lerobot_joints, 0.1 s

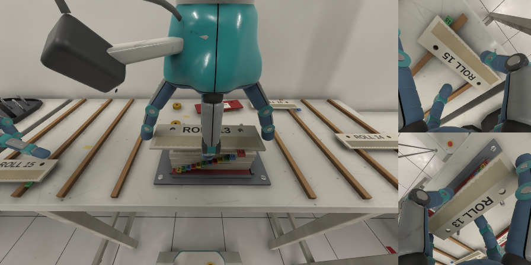R joints 100 25 -92 117 -88 69 -69, 287 -10 110, 0 0 -100, 100 -1 0, 42, tips 0 -27 123, 80 0 120, 0 28 123, -80 0 119. L joints 49 88 -71 135 -105 70 -117, 295 353 47, 0 0 -100, -100 -2 0, 56, tips 0 35 123, 95 0 110, 0 -35 123, -93 0 111. Torso joints 485. Base. Head 0 43. Camera 159 0 233, 73 0 -68, 0 -100 0
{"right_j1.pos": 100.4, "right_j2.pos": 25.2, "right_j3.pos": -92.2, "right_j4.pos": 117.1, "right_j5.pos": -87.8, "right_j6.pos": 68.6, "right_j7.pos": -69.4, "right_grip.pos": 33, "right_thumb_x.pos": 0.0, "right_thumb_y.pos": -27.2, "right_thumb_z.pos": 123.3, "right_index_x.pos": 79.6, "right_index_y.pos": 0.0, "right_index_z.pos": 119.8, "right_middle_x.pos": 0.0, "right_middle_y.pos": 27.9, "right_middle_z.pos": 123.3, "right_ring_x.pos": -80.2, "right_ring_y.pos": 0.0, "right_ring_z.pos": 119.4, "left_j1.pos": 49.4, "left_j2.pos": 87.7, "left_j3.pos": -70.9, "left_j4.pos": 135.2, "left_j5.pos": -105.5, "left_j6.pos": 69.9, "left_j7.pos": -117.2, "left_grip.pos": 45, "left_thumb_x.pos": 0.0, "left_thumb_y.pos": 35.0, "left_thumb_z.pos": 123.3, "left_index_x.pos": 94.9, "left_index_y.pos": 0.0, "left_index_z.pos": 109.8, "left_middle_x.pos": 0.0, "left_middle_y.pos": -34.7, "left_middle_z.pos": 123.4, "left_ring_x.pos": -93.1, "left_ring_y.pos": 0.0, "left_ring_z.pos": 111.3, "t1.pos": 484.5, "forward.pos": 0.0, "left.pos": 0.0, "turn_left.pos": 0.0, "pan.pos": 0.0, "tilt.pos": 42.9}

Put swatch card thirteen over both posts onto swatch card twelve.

{"right_j1.pos": 99.7, "right_j2.pos": 26.3, "right_j3.pos": -92.6, "right_j4.pos": 115.1, "right_j5.pos": -86.9, "right_j6.pos": 69.0, "right_j7.pos": -73.0, "right_grip.pos": 21, "right_thumb_x.pos": 0.0, "right_thumb_y.pos": -20.5, "right_thumb_z.pos": 121.3, "right_index_x.pos": 79.2, "right_index_y.pos": 0.0, "right_index_z.pos": 120.0, "right_middle_x.pos": 0.0, "right_middle_y.pos": 19.2, "right_middle_z.pos": 120.7, "right_ring_x.pos": -79.9, "right_ring_y.pos": 0.0, "right_ring_z.pos": 119.6, "left_j1.pos": 49.4, "left_j2.pos": 87.7, "left_j3.pos": -70.9, "left_j4.pos": 135.2, "left_j5.pos": -105.5, "left_j6.pos": 69.8, "left_j7.pos": -117.3, "left_grip.pos": 45, "left_thumb_x.pos": 0.0, "left_thumb_y.pos": 35.1, "left_thumb_z.pos": 123.3, "left_index_x.pos": 96.5, "left_index_y.pos": 0.0, "left_index_z.pos": 108.9, "left_middle_x.pos": 0.0, "left_middle_y.pos": -34.8, "left_middle_z.pos": 123.4, "left_ring_x.pos": -96.1, "left_ring_y.pos": 0.0, "left_ring_z.pos": 108.4, "t1.pos": 484.5, "forward.pos": 0.2, "left.pos": 0.0, "turn_left.pos": 0.0, "pan.pos": 0.0, "tilt.pos": 42.9}
